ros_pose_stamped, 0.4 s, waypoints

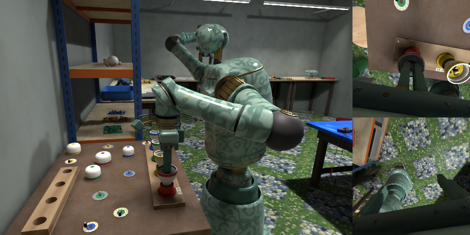R 91 -520 337, 0 1 -100, -68 -73 -1, 110. L 354 445 103, 0 0 -100, 10 -100 0, 8. Base. Camera 357 1023 411, -4 -96 -27, -100 4 2
right_pose: {position: {x: 0.0911, y: -0.5202, z: 0.3366}, orientation: {x: -0.930, y: 0.367, z: 0.000, w: 0.005}}
right_gripper: {position: 0.1100}
left_pose: {position: {x: 0.3544, y: 0.4451, z: 0.1028}, orientation: {x: -0.999, y: -0.049, z: -0.001, w: 0.001}}
left_gripper: {position: 0.0082}
base: {forward: 0.0000, left: 0.0000, turn_left: 0.000}

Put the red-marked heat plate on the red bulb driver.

right_pose: {position: {x: 0.0910, y: -0.5203, z: 0.3360}, orientation: {x: -0.930, y: 0.367, z: 0.002, w: 0.002}}
left_pose: {position: {x: 0.3543, y: 0.4449, z: 0.1018}, orientation: {x: -0.999, y: -0.049, z: -0.001, w: 0.001}}
left_gripper: {position: 0.0232}
base: {forward: -0.0001, left: -0.0002, turn_left: 0.000}
